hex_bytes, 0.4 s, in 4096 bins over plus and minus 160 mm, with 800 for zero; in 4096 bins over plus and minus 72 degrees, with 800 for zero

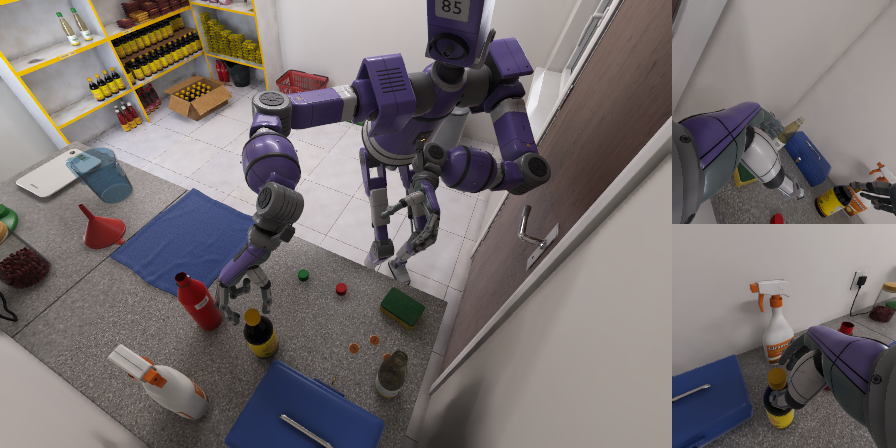R -166 591 273, 17 83 -53, -95 0 -30, 43, tips 15 17 124, 24 75 125, 6 75 125, -10 41 64. L 148 557 459, -78 26 -57, -59 0 81, 86, tips 15 4 124, 21 -97 125, 4 -97 125, -13 -98 121. Camera 1632, 0 76 65, 100 0 0

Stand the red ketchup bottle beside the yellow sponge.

8317FF6F88008008008FE7FD80C8038008008008008008008007F680D80080080080080080019B800800800800800800800800800800800800
